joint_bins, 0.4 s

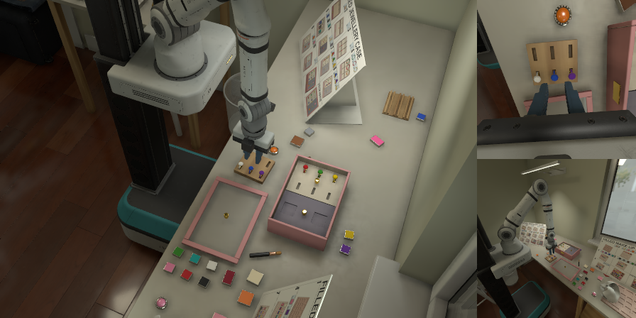R joints 27 39 138 4 3 -116, 361 -150 87, 0 0 -100, 100 -9 0, 26. Torso joints 581. Base. Camera 677 -993 1279, -24 55 -80, 92 39 0

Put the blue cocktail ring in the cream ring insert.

129 128 129 128 127 128 60 128 128 128 128
